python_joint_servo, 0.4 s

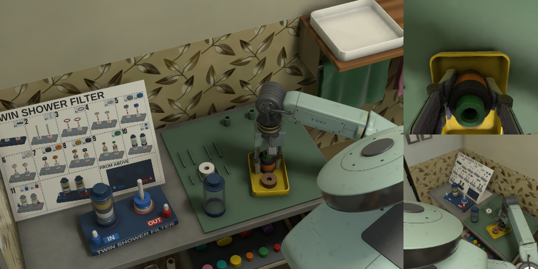R joints 86 100 -75 116 -74 98 -109, 602 -193 33, 0 0 -100, -63 -77 0, 42. Torso joints 605. Base. Camera -268 741 1443, 55 -44 -71, -66 -75 -3
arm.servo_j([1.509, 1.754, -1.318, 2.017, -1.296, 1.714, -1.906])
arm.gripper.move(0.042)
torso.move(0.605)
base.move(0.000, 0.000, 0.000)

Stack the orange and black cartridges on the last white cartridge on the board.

arm.servo_j([1.510, 1.752, -1.320, 2.019, -1.299, 1.712, -1.905])
arm.gripper.move(0.057)
